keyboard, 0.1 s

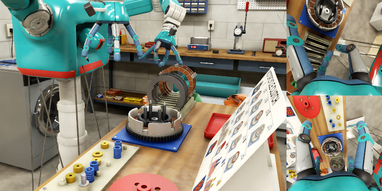R -78 92 719, -1 100 0, -24 -1 97, 126, tips 0 -73 123, 72 0 123, 0 72 123, -72 0 123. L 61 170 1050, -31 87 -38, -55 -49 -68, 13, tips 0 13 123, 96 0 108, 0 -13 123, -92 0 112. Base. Camera 1242, 0 28 96, 100 -2 0

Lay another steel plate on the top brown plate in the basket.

L> d4 f3 w4 i3 q3 l3 x1
